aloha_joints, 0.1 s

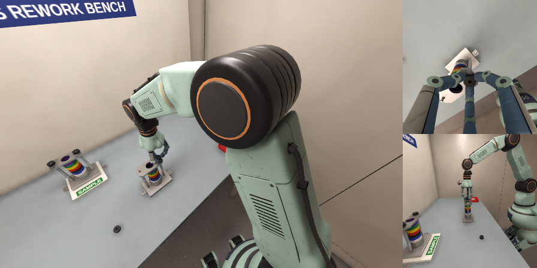R joints -22 19 96 -4 57 167, 454 183 1018, 1 0 -100, -80 -59 -1, 19, tips 0 -18 146, 15 9 146, -16 9 146. Torso joints 263. Base. Camera 46 175 1515, 64 -31 -70, -43 -90 0
[-0.383, 0.332, 1.673, -0.067, 0.991, 2.920, 0.13, 0.000, -0.018, 0.146, 0.015, 0.009, 0.146, -0.016, 0.009, 0.146, 0.263, 0.000, 0.000, 0.000]

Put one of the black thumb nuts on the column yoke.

[-0.382, 0.332, 1.673, -0.064, 0.991, 2.683, 0.15, 0.000, -0.020, 0.146, 0.017, 0.010, 0.146, -0.018, 0.010, 0.146, 0.263, 0.000, 0.000, 0.000]
